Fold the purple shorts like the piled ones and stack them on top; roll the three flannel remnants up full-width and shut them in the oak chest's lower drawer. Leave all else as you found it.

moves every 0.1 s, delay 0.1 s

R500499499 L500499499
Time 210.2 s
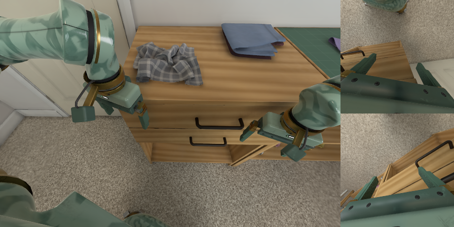C555 R574598286500600499408500540110e623544233 L472577300500600501408500540110e402534314 E523555

E490494
R500499500 E466480
E432460
E399440
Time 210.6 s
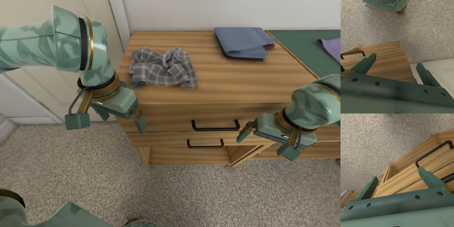C553 R570599291500600499406500533110e623545240 L467578297500600500406500533110e397535307 E520553

E376426
E367421
E376426
E400441
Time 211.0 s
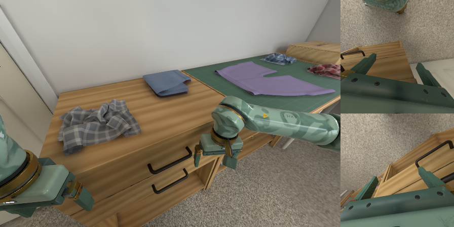C535 R533605313500600499401500484110e604551294 L440584269500600500401500484110e373541243 E491536

E436462
hold
hold
hold
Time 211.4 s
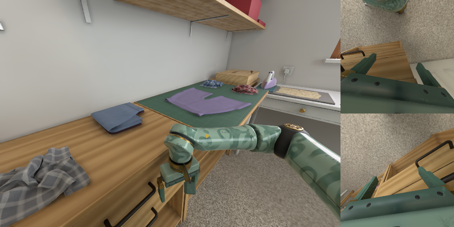C526 R509609317500600500410500457110e581555319 L431587249500600500410500457110e375544205 E475526

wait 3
E499500
E485499
E458498
E423496
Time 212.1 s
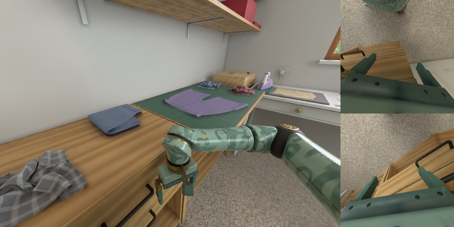C526 R507609317500600500411500455110e580555320 L431587247500600500411500455110e375545203 E474526

E391494
E370493
E365492
E375493
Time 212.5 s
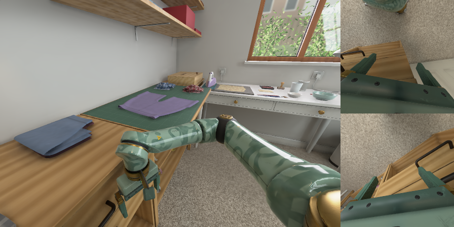C524 R473609312500600500434500425110e539555342 L429588219500600500434500425110e393545157 E452525

E401494
E437496
hold
hold
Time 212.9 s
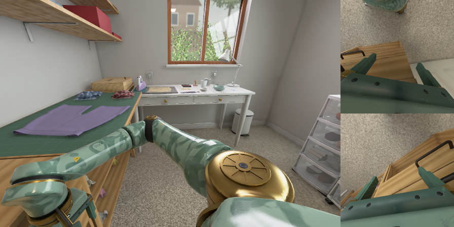C523 R438610290501600500474500403110e484556347 L440589187500600500474500403110e436546116 E425523

hold
hold
hold
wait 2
R501497500 L500498500
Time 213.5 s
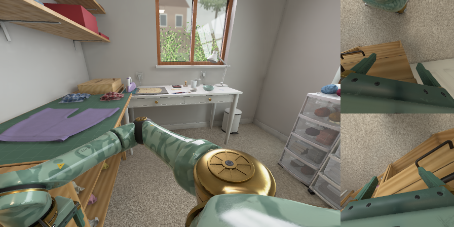C523 R435610288501600500478500402110e479556346 L441589184500600500478500402110e441546113 E423523

R501493500e501490499 L501494500e503491499
R501489499500500501500e503483498 L501489499e506483498
R501484499e504478497 L501484499500500501500e508479498
R501482500e505476497 L501482500e508477499
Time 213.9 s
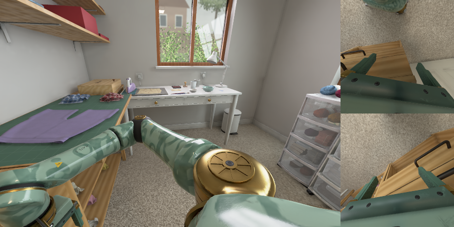C523 R434610288500600500478500402110e478555346 L440588185499600500478500402110e440545113 E423523

R500478500e506472496 L501479500e508474499
R501474500e506470495 L501475500e509471499
R501471500e506468495 L501471500e509470499
R501473500e506470495 L501473500500500501500e509471500
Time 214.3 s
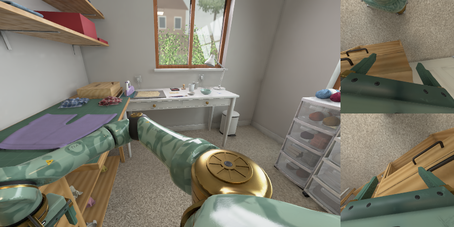C523 R428609289500600500478500402110e475553346 L435588186499600500478500402110e438543114 E423523

R501475500e506472495 L501476500e509473499
R501478500e506474495 L501478500e508476500
R500478500500500501500e506474495 L500478500e508476500
R500479500e506475495 L500479500e508477500
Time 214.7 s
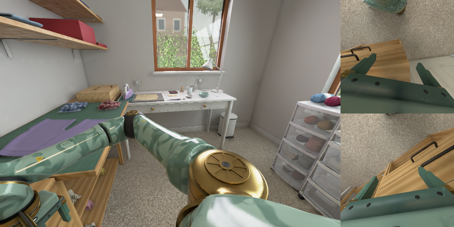C523 R423609290500600500478500402110e472550345 L429588187498600500478500402110e436542115 E423523

R501479500e506475494 L501478500e508476500
R501477500e506474494 L501477500e508475500
R501476499e505472494 L500476500e509474500
R501477499e505474494 L501478500e508475500
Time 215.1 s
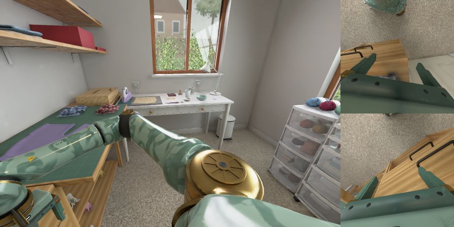C523 R418609292499600500478500402110e469550344 L424588188499600500478499402110e434541117 E423523

R500477500e505474494 L501478500e508476500
R500477501e505473494 L500477500e508475500
R501478500e505474494 L500477500e508475500
R501478499e505475494 L500477500e507475500
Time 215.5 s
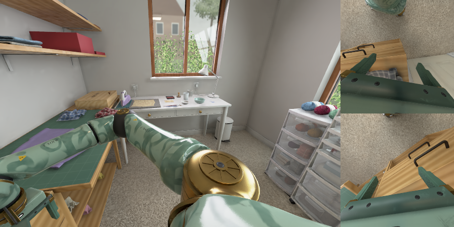C523 R412610293499600500478500402110e466548342 L419589190499600500478500402110e432541119 E423523

R500476500e505474494 L500476500e507475500
R500475500e505473494 L501476500e507474500
R501476500e504474494 L501477500e507475501
R501479500e504476494 L500478500e507476501
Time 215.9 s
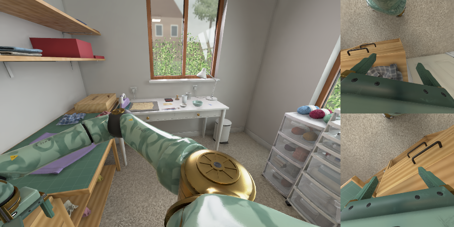C523 R407610294499600500478500402110e463547341 L414589191499600500478500402110e430540120 E423523

R500478500e504475494 L500477500e507475501
R500477500e504474494 L501477500e506475501
R501477500500500500500e503475494 L501478500e506476501
R501480500e503477494 L500480500e505478501
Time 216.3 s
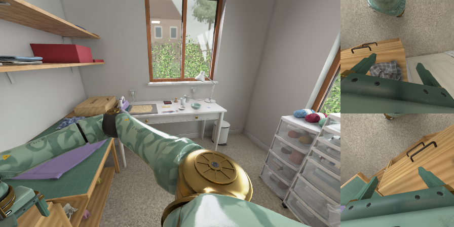C523 R403611295499600500478500402110e460546339 L409590192499600500478499402110e428539122 E423523

R500479500e503477494 L499479500e506477501
R500477500e503475494 L500477500e506474501
R501478500e503476494 L501478500e505475501
R500478500500500500500e503475494 L500478500e505475501
